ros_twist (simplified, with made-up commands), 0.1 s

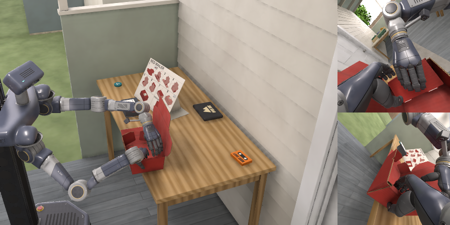R 605 -143 830, 32 18 -93, -8 98 16, 46, tips 15 25 124, 18 88 125, 3 86 125, -13 86 121, -28 87 109. L 661 -108 887, 12 -16 -98, -23 96 -19, 61, tips 15 -8 124, 21 -85 125, 4 -85 125, -13 -85 122, -28 -87 109. Base. Camera 547 -1663 2085, 11 84 -52, 99 -13 0

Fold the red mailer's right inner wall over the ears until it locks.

right_twist: {linear: {x: 0.000, y: 0.000, z: 0.000}, angular: {x: 0.00, y: 0.00, z: 0.00}}
right_gripper: {position: 0.045}
right_thumb: {thumb_x: 0.000, thumb_y: 0.000, thumb_z: 0.000}
right_index: {index_x: 0.000, index_y: 0.000, index_z: 0.000}
right_middle: {middle_x: 0.000, middle_y: 0.000, middle_z: 0.000}
right_ring: {ring_x: 0.000, ring_y: 0.000, ring_z: 0.000}
right_little: {little_x: 0.000, little_y: 0.000, little_z: 0.000}
left_twist: {linear: {x: -0.004, y: 0.013, z: 0.002}, angular: {x: 0.00, y: 0.00, z: 0.00}}
left_gripper: {position: 0.061}
left_thumb: {thumb_x: 0.000, thumb_y: 0.000, thumb_z: 0.000}
left_index: {index_x: 0.000, index_y: 0.000, index_z: 0.000}
left_middle: {middle_x: 0.000, middle_y: 0.000, middle_z: 0.000}
left_ring: {ring_x: 0.000, ring_y: 0.000, ring_z: 0.000}
left_little: {little_x: 0.000, little_y: 0.000, little_z: 0.000}
cmd_vel: {linear: {x: 0.000, y: 0.000}, angular: {z: 0.00}}
